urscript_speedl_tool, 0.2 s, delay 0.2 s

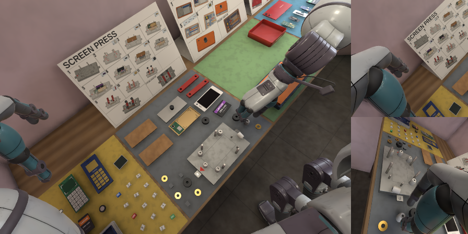R 208 589 308, -1 100 1, -94 0 -34, 14, tips 21 34 153, 23 82 155, 8 54 93. L -314 323 131, 0 100 0, 43 0 -90, 119, tips 21 14 152, 30 -130 154, 6 -130 154. Camera 648, -9 88 47, 99 10 0

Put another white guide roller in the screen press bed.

speedl(in_tool([0.020, 0.010, -0.011, -0.14, -0.54, -0.13]), a=5) # right
rq_move(228) # right
set_thumb([0.000, 0.000, 0.000]) # right
set_index([0.000, 0.000, 0.000]) # right
set_middle([0.000, 0.000, 0.000]) # right
speedl(in_tool([0.000, 0.000, 0.000, 0.00, 0.00, 0.00]), a=5) # left
rq_move(0) # left
set_thumb([0.000, 0.000, 0.000]) # left
set_index([0.000, 0.000, 0.000]) # left
set_middle([0.000, 0.000, 0.000]) # left
